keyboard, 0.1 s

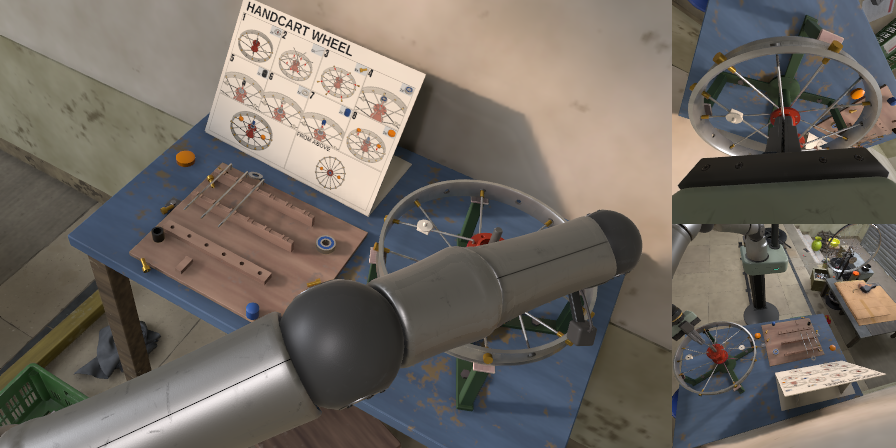R 315 740 554, -11 91 40, -96 0 -27, 1. Camera 916, 6 75 66, 100 -9 0

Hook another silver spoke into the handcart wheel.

> d1 f1 s1 x1
